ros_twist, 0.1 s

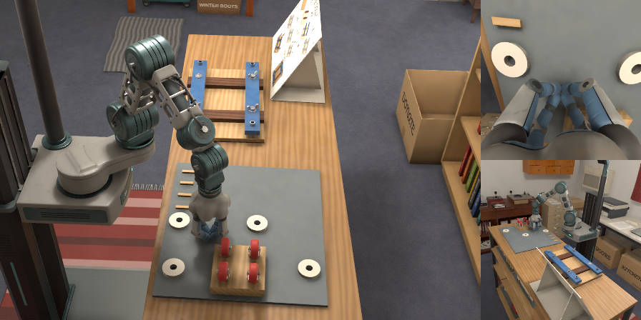R 428 -151 32, -1 0 -100, 75 -66 -1, 7, tips 0 -13 157, 14 0 157, 0 13 157, -14 0 157. Base. Camera 514 -1280 1308, -1 75 -67, 100 3 2

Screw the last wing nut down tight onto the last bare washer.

twist: {linear: {x: 0.000, y: 0.000, z: 0.070}, angular: {x: 0.00, y: 0.00, z: 0.00}}
gripper: {position: 0.000}
thumb: {thumb_x: 0.000, thumb_y: 0.000, thumb_z: 0.000}
index: {index_x: 0.000, index_y: 0.000, index_z: 0.000}
middle: {middle_x: 0.000, middle_y: 0.000, middle_z: 0.000}
ring: {ring_x: 0.000, ring_y: 0.000, ring_z: 0.000}
cmd_vel: {linear: {x: 0.000, y: 0.000}, angular: {z: 0.00}}
